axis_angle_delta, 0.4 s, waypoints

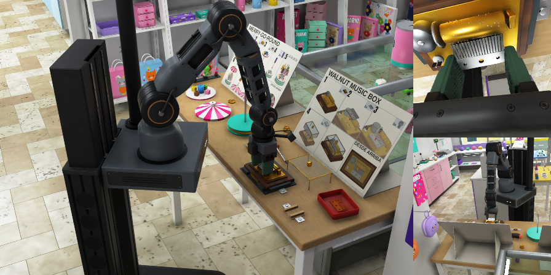R 371 100 59, 1 -7 -100, 54 -84 7, 55. Base. Camera 400 -1330 1027, -13 85 -51, 99 13 -3

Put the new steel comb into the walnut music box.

position: 0.0 0.0 -0.7; gripper: 4.5
base: 0.0 0.0 0.0
